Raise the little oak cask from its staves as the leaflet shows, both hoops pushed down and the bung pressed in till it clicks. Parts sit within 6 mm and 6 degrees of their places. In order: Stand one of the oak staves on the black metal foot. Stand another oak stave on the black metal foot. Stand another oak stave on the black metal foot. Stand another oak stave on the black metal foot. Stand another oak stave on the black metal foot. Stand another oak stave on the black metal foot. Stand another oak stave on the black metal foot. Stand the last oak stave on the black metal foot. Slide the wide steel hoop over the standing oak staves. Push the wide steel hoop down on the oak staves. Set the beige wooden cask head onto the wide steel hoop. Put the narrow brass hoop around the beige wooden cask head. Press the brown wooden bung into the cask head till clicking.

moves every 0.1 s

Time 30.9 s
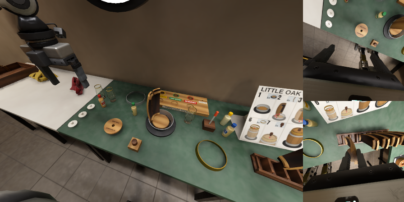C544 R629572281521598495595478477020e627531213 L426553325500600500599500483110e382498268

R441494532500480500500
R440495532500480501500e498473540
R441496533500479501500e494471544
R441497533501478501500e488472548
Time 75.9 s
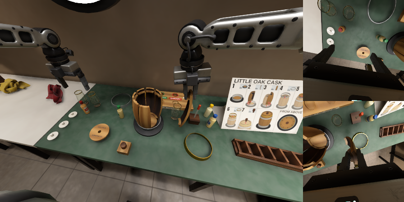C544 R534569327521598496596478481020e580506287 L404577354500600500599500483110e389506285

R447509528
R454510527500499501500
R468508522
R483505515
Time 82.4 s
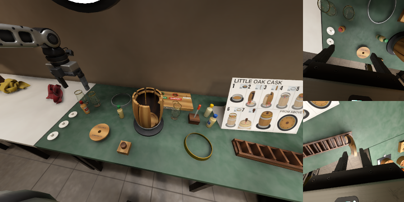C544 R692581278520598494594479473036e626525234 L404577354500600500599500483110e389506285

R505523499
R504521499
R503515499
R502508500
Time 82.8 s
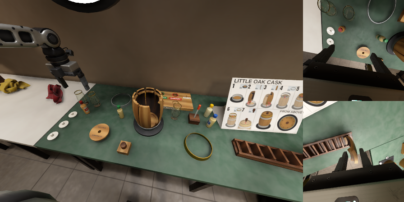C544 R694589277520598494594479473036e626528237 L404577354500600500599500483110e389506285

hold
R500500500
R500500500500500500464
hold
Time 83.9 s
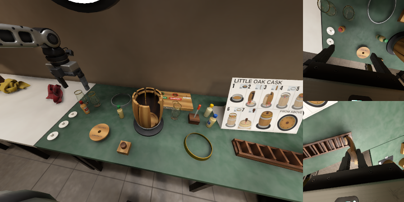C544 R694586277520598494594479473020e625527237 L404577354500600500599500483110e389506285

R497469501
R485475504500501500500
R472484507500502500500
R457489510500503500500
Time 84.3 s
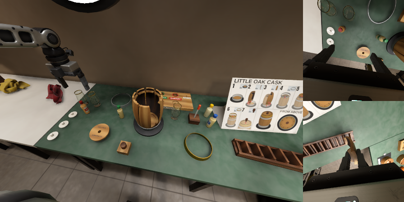C544 R687575279520598494593479471020e626524230 L404577354500600500599500483110e389506285

R446490514500504501500
R440491515500504501500
R437492516500504501500
R436493515500505501500e499497497
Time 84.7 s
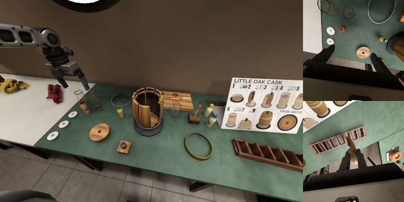C544 R662571286520598493592479466020e627526222 L404577354500600500599500483110e389506285

R435494516500505501500
R435494516500505501500
R435495515499505501500
R435497515499505501500
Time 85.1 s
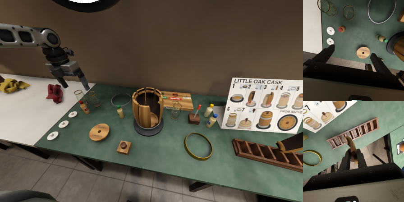C544 R634568293520598492589479459020e627523226 L404577354500600500599500483110e389506285

R435498514500506501500e495482524
R434499514500507501500
R434500513500508501500
R434502513499509501500
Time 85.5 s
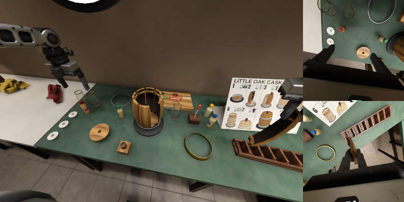C544 R606567299519598490584479450020e624516238 L404577354500600500599500483110e389506285

R434503513499509501500
R433504514500509501500e478482543
R433504515500509501500e472482545
R434503515500509501500e468485545
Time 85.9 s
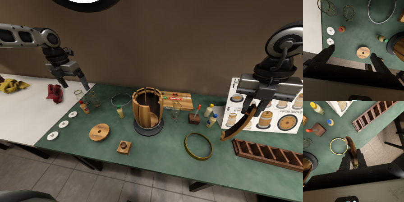C544 R578568305518598487576478439020e614508256 L404577354500600500599500483110e389506285

R434503516500508501500e464490545
R434503516500508501500e459492543
R434503515500508501500e455494540
R434503515500507501500e452496536
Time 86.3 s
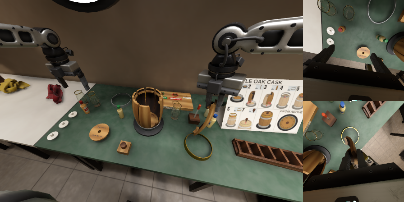C544 R553569311516598486569479431020e597504275 L404577354500600500599500483110e389505285

R434503515500507501500
R435504517500507501500
R437506519500506501500
R442507521500506501500
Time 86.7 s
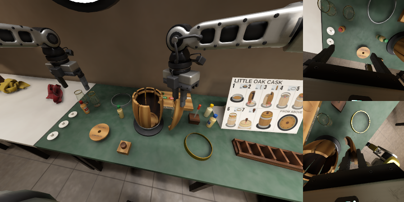C544 R522571319514598484561479424020e573505289 L404577354500600500599500483110e389505285

R449508522500505501500
R463507519501504501500
R477505513
R490502507500501500500
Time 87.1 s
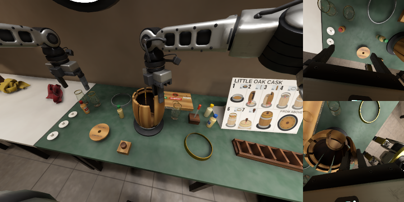C544 R505573327512598483556479420020e556510293 L404577354500600500599500483110e389505285

R497501503
hold
hold
R500507502501501501500
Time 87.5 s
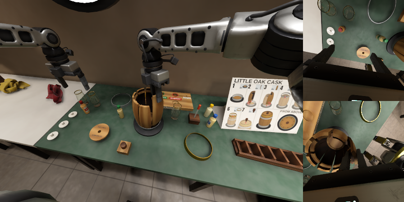C544 R504574328512598483556479420020e554511294 L404577354500600500599500483110e389505285

R498515504
R498521503
R499523502501500501500
R500520501
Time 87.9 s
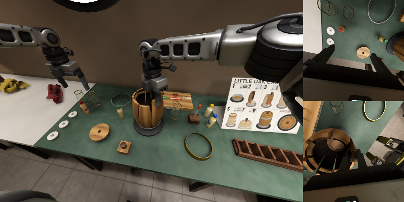C544 R504582329511598484555480419020e554515295 L404577354500600500599500483110e389506285

R500516501
R500513500
R500510500501500500500
R500506500
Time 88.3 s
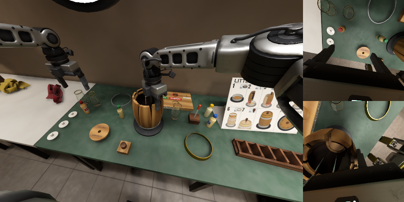C544 R503588329510598485555481419020e554518295 L404577354500600500599500483110e389506285

hold
hold
R500500500
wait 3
R500500501500500500516
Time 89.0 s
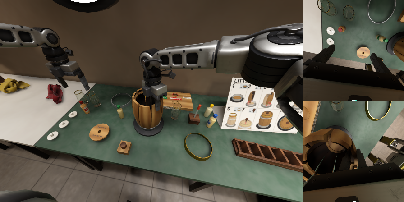C544 R503588329510598485555482419020e554518295 L404577354500600500599500483110e389506285

hold
hold
R499493501
R498484502
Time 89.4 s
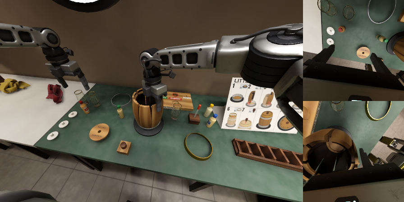C544 R503587329510598485555482419036e554517295 L404577354500600500599500483110e389506285

R500476501500499500500
R504472498501497501494
R514474490503492503500
R524480482505487504500
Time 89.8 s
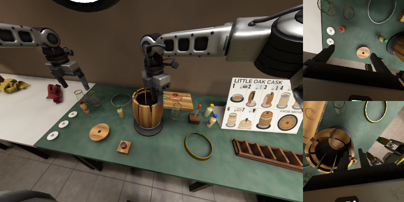C544 R506576328509599488561485422030e559511293 L404577354500600500599500483110e389506285

R525486482505487504500
R519491487503491503500
R509496494
R503498498500499500500
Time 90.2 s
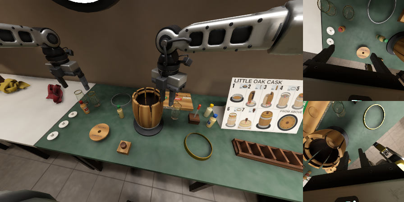C544 R514572322506600494571492430030e572506289 L404577354500600500599500483110e389506285

hold
R500500500
hold
B500500503
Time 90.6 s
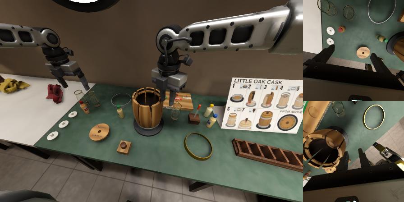C544 R514572322506600494571492431030e572506289 L404577354500600500599500483110e389506285

B500500510
B500500518
B500500526
R499500500 L499500499 B500500534
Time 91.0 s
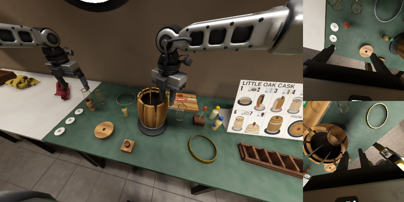C544 R514572322506600494571492431030e573506288 L404577354500600500599500483110e390505286

B500500542
B500500549
R499500500500499500500 L499500500 B500500555
B500500561
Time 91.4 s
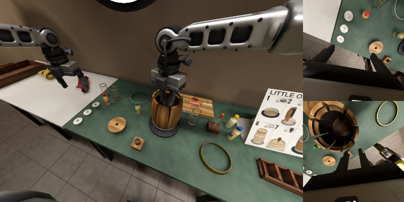C544 R513572322506600494572491431030e573506287 L404577353500600500599500483110e390506287

B500500566
B500500570
L499500499 B500500574
B500500577
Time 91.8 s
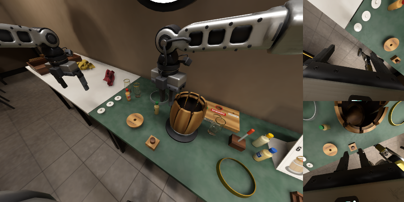C544 R513572322506600494572491431030e574506287 L404577353500600500599500483110e391506288

B500500580
B500500581
B500500581
B500500581
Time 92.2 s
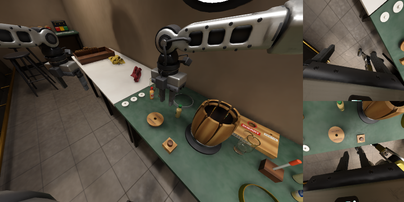C544 R513572322506600494572491431030e574506287 L404577353500600500599500483110e391506288

B500500580
B500500578
B500500575
B500500572
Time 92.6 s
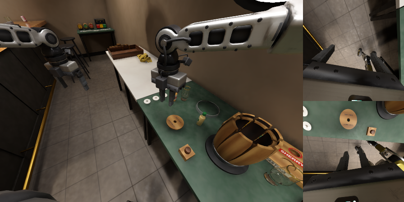C544 R514572322506600494572491431030e574506287 L404577353500600500599500483110e390506287

B500500567
B500500562
L501500501 B500500556
B500500550
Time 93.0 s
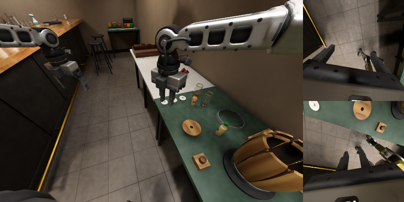C544 R514572322506600494572491431030e573506288 L404577353500600500599500483110e390506287

B500500544
R501500500 B500500536
L501500500 B500500528
B500500520
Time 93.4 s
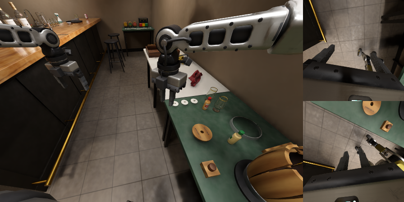C544 R514572322506600494572491431030e572506289 L404577354500600500599500483110e389506286

B500500513
R501500500 L501500501
hold
hold
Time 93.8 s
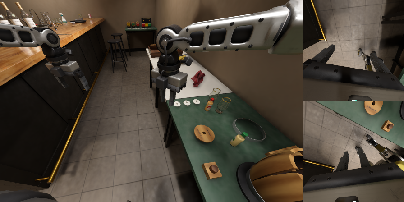C544 R514572322506600494572492431030e572506289 L404577354500600500599500483110e389506285

hold
hold
R505504503
R512510508500499500500
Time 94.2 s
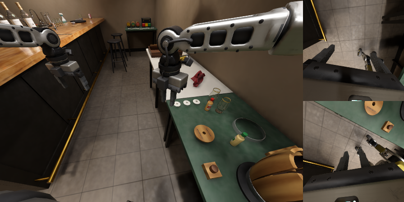C544 R515572322506600494572492431030e573506289 L404577354500600500599500483110e389506285

R523520515501497501500
R532528521501497501500
R540533525501497501500
R544535526501497501500
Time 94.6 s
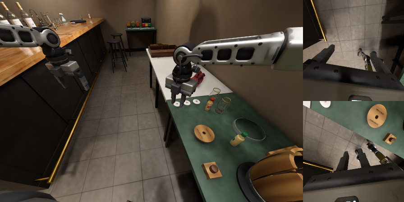C544 R530585332505600496575493435030e580513289 L404577354500600500599500483110e389506285

R547535524501497501500
R549534522501497501500
R551532519502496502500
R554529516502496502500
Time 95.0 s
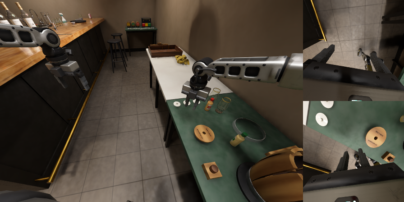C544 R553600341503600497579496439030e589523286 L404577354500600500599500483110e389506285

R557524510502495502500
R559521505502494502500
R560518500502494502500
R560515497502494502500
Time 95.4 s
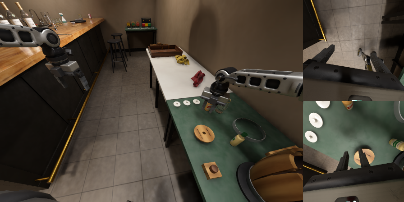C544 R579609343499600500584501446030e600530279 L404577354500600500599500483110e389506285

R560513494502493502500e523506480
R561511492502492503500
R561510491502490504500
R559509490502489504500
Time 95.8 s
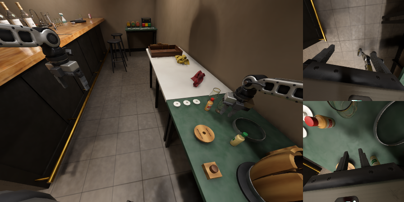C544 R606614339494600503590507457030e609534270 L404577354500600500599500483110e389506285

R554508490502487505500
R546507491502486506500
R533505494502490504500
R520502497501495502500
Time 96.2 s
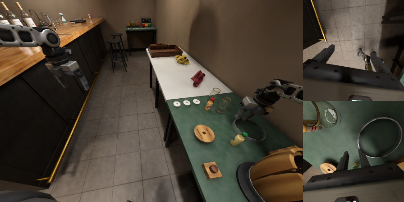C544 R623617335486599504595515472030e611540267 L404577354500600500599500483110e389506285

R509500499
hold
hold
R501509499
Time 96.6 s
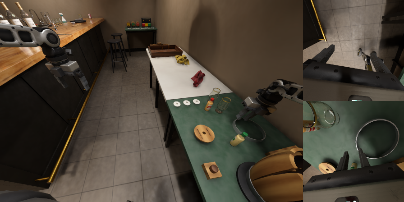C544 R625617335486599504595515473030e611540268 L404577354500600500599500483110e389506285

R501519498500500499500
R500529497
R500534497
R499530498
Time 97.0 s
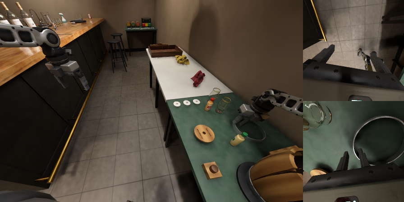C544 R625630333486599503595514473030e608547269 L404577354500600500599500483110e389505285

R498521500
R499511501
hold
hold
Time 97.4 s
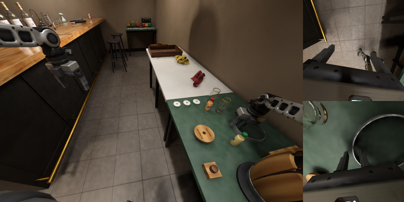C544 R625634334486599504595514473030e605551271 L404577354500600500599500483110e389506285

R500500500500499500470
hold
R500500500500500500500
hold
hold
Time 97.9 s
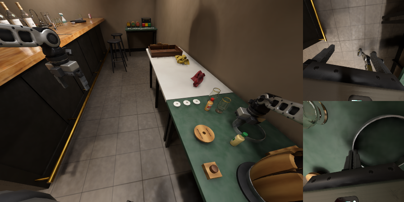C544 R625634334486599504595514474002e605551271 L404577354500600500599500483110e389506285

hold
R500491500
R500480499
R501461496500500500500
